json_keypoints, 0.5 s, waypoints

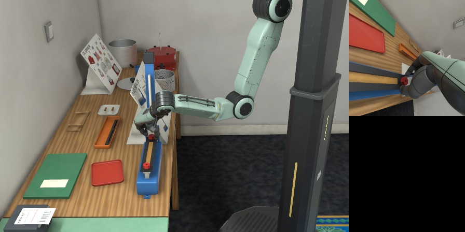R 449 348 118, 6 -38 -92, 100 6 3, 20, tips 19 29 148, 20 85 150, 8 52 88, -14 49 78. Base. Camera -492 1414 941, 54 -71 -46, -81 -59 -4
{"arm": {"points": [442.2, 393.1, 228.7, 428.9, 346.7, 117.0, 469.1, 349.3, 118.4], "thumb": [18.9, 29.1, 148.4], "index": [20.0, 84.8, 150.3], "middle": [8.4, 52.2, 88.4], "ring": [-13.6, 48.9, 78.3]}, "base": [0.0, 0.0, 0.000]}

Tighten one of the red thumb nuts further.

{"arm": {"points": [415.5, 377.3, 229.3, 431.9, 333.4, 117.0, 462.6, 359.1, 118.6], "thumb": [19.0, 29.0, 148.6], "index": [20.0, 82.8, 150.3], "middle": [8.3, 52.3, 88.9], "ring": [-13.7, 48.6, 79.2]}, "base": [0.2, 0.0, -0.001]}
